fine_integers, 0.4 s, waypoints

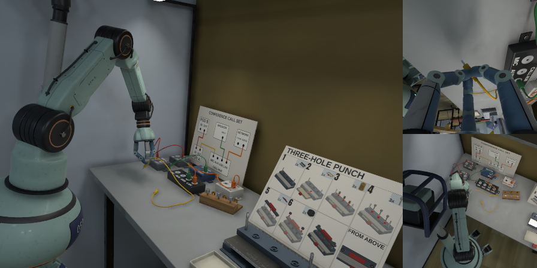R 262 383 91, 11 -25 -96, 94 -27 18, 1, tips 0 -6 141, 10 3 144, -10 1 143. Base. Camera 242 -911 539, 19 95 -23, 98 -18 7
26229,38300,9116,23102,16995,-948,139,0,-567,14138,972,347,14363,-999,143,14338,0,0,0

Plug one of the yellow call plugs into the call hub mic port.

33447,39669,9155,20305,15556,3746,0,0,-11,13788,-641,37,13541,1001,-557,12938,-14,-19,0
